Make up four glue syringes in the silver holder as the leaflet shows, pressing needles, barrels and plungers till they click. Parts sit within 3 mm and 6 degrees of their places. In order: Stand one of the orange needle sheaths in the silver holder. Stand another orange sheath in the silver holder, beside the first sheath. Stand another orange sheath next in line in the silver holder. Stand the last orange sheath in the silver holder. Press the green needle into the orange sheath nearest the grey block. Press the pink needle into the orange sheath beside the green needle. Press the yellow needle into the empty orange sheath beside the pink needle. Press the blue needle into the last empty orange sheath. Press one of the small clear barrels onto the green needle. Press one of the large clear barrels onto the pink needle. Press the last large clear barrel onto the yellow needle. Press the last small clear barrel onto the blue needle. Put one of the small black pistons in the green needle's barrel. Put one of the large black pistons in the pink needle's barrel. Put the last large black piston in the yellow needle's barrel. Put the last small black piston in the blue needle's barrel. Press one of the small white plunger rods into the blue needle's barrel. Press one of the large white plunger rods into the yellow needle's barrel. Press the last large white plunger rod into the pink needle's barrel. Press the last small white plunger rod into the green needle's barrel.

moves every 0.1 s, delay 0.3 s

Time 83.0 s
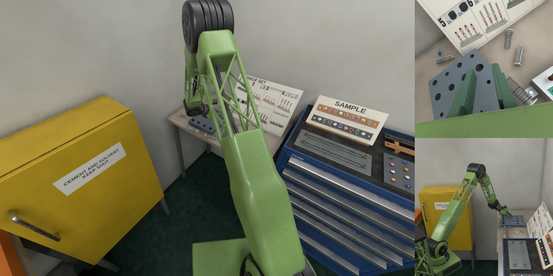C544 R517663480564565542547511412029e499528389 E495544

R472509545492505517500
R473508545492506517500
R473510546491506518500
R472510545491506518500
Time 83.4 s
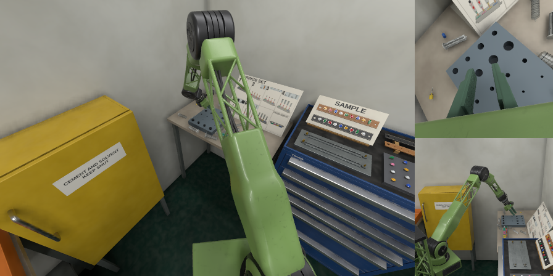C544 R505666499548583529536511408029e501536397 E495544

R472511545492506518500
R474513542492505516500
R477514538493505515500
R478514534493505514500
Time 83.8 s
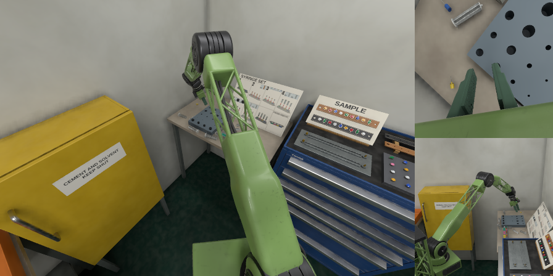C544 R493669519527595514525508404029e503553409 E495544

R481514530494504513500
R484516527495504511500
R486516522495503510500
R490516514496502507500
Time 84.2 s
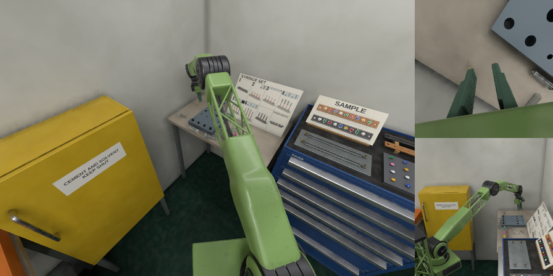C544 R485673532511599505519503402029e505578421 E495544

R496515507498502504500
R499509502
R500507500
hold
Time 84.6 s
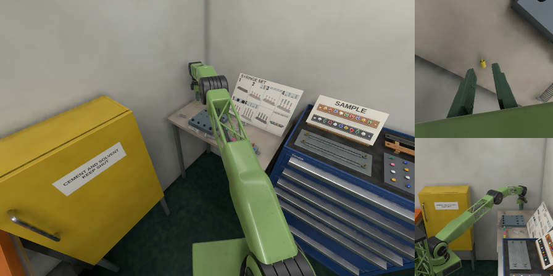C544 R480679539500600500515500401029e506597427 E495544

hold
hold
R501506501500499500488
R501512501
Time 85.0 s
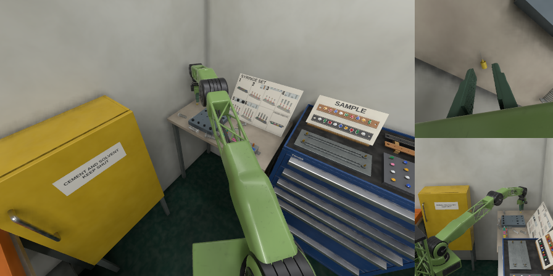C544 R480680539500600500515500401029e506598428 E495544

R501518501
R500518500
R500516500
R500513500
R501508500
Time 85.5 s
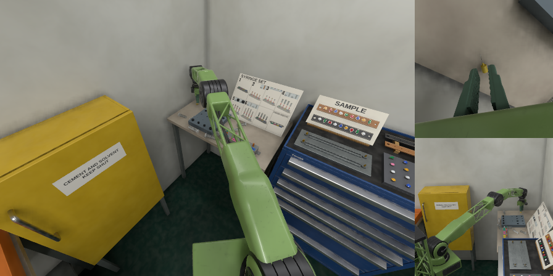C544 R481687539500600500516500401017e506602428 E495544

R500505500
R500502500
R500501500500500500483
hold
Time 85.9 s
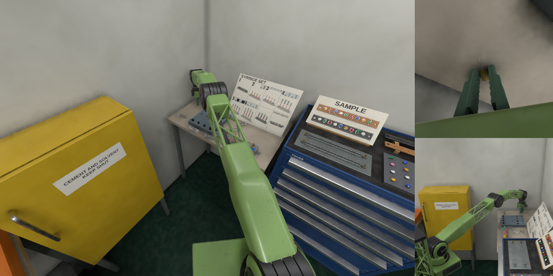C544 R481690539500600500516500401017e506604429 E495544

hold
hold
hold
hold
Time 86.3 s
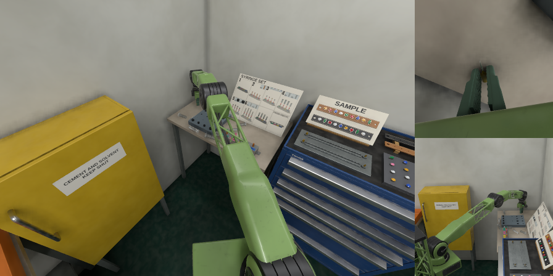C544 R481691539500600500516500401011e506604429 E495544

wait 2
R500498500
R500495499
R504492495
R509492489
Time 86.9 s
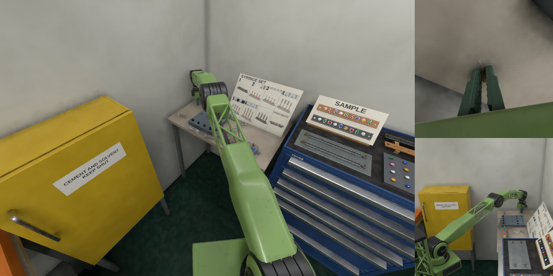C544 R481691539500600500516500401010e506603429 E495544

R515493482
R518497478
R514502482
R508507489
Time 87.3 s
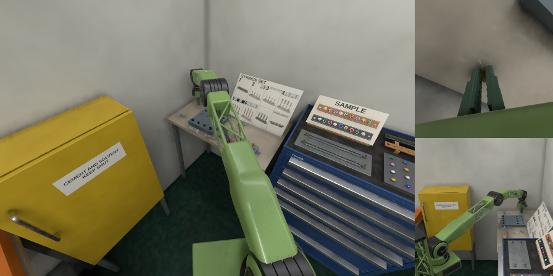C544 R484688535500600500516500401010e508592426 E495544

R502509496
R501506499
hold
R500501500
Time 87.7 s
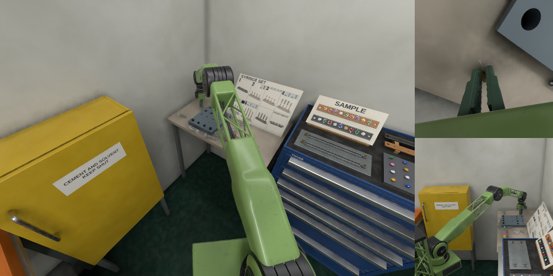C544 R488690529500600500516500401010e511583424 E495544

hold
hold
R500500500500500500510
R500500500500500500509
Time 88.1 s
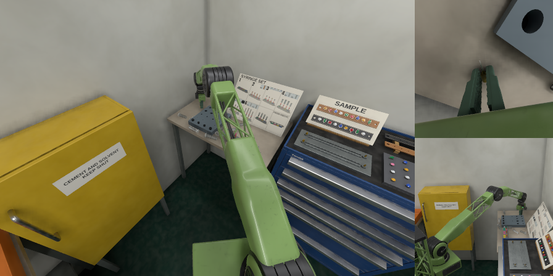C544 R488691529500600500516500401010e510584424 E495544

hold
hold
hold
hold
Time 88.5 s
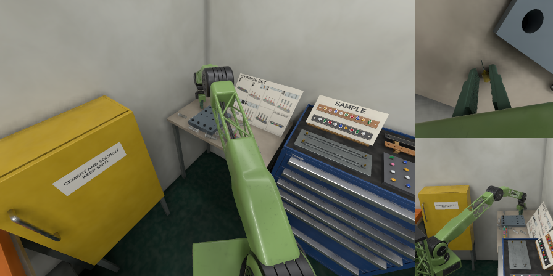C544 R488691529500600500516500401019e510584424 E495544

R500495500
R500489500
R500484500501505500500
R499484500501511500500
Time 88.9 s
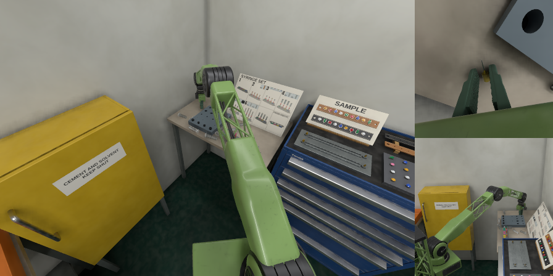C544 R488690529500600500516500401019e511584424 E495544

R499488500502519500500
R499494501503526500500
R499497501504530501500
R499498500504531501500
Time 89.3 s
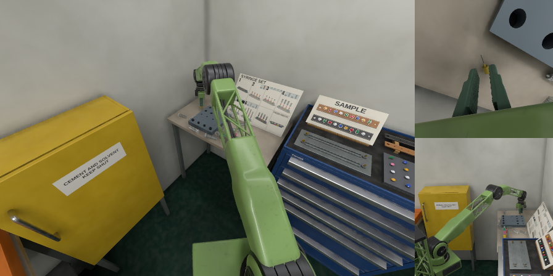C544 R488684530500600502500502400019e510579423 E495544

R500497500504531501500
R500497500504531500500
R500497501504532500500
R499497500505532501500
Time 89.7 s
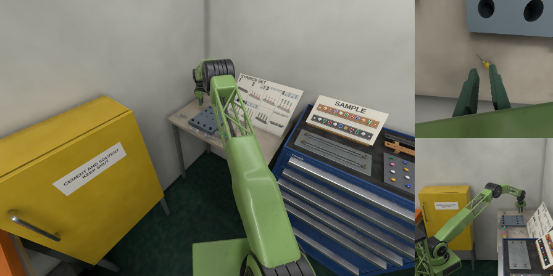C544 R488683530502600508451508413019e510575421 E495544

R500498500504531501500
R500497500504531500500
R500498501504531500500
R499497500504531501500
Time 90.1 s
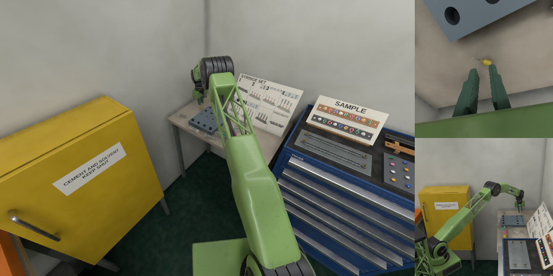C544 R488681530505599512420512441019e508571419 E495544

R500496500504531501500
R499497500504532501500
R499497500504532500500
R500498500504531500500
